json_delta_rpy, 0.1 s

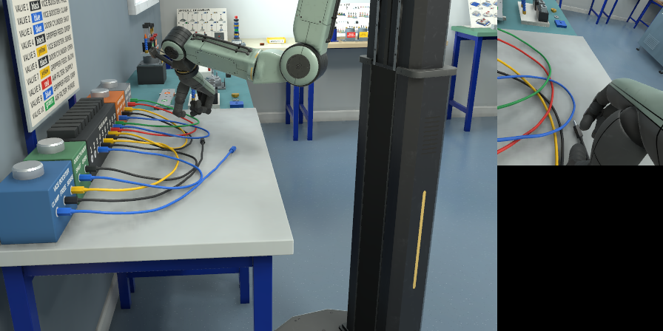R 357 -375 943, 24 -13 -96, -83 -54 -14, 13, tips 23 34 128, 24 78 131, 8 53 89, -14 49 80. Base. Camera 667 1139 1357, -29 -89 -35, -95 32 -1

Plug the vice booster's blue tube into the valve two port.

{"arm": {"position": {"x": -14.4, "y": 15.4, "z": -0.4}, "rotation": {"roll": -0.4, "pitch": 0.3, "yaw": -4.2}}}
